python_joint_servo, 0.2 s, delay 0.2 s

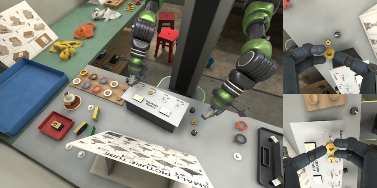R joints -20 -5 92 -14 -48 -157, 484 -93 162, 0 0 -100, -100 -5 0, 11, tips 0 -14 128, 12 15 131, -12 14 130. L joints 10 -7 95 26 -56 137, 479 254 166, 0 0 -100, 91 -42 0, 13, tips 0 16 130, 12 -15 130, -12 -14 130. Torso joints 834. Base. Camera 852 185 703, -48 -34 -81, -54 84 -4
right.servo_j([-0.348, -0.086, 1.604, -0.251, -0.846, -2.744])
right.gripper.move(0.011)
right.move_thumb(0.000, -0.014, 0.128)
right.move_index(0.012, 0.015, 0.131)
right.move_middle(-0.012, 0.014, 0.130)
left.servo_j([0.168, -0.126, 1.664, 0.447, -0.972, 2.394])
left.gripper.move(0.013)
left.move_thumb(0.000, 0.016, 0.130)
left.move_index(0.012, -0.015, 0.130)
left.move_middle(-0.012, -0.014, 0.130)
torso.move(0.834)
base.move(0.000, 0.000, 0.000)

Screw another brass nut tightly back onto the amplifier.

right.servo_j([-0.349, -0.068, 1.507, -0.272, -0.769, -2.713])
right.gripper.move(0.000)
right.move_thumb(0.000, -0.009, 0.126)
right.move_index(0.012, 0.009, 0.128)
right.move_middle(-0.012, 0.009, 0.128)
left.gripper.move(0.000)
left.move_thumb(0.000, 0.012, 0.128)
left.move_index(0.012, -0.010, 0.127)
left.move_middle(-0.012, -0.011, 0.129)
